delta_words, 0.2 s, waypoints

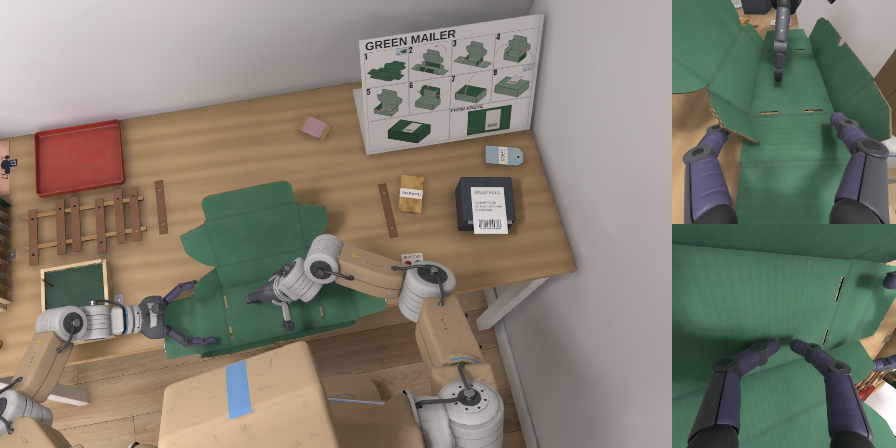R -165 1416 342, -44 90 5, -88 -42 -21, 11, tips 0 -13 145, 0 15 147. L -287 1399 307, 85 49 19, 22 0 -98, 110, tips 0 63 146, 0 -64 146. Base. Camera 1438, 0 94 35, 100 0 0

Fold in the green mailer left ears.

R right 3 down 10 near 1 tipaway 0 open 22t500478506i500500500 L right 15 up 2 near 5 tipright 1 close 3t500500500i500503501
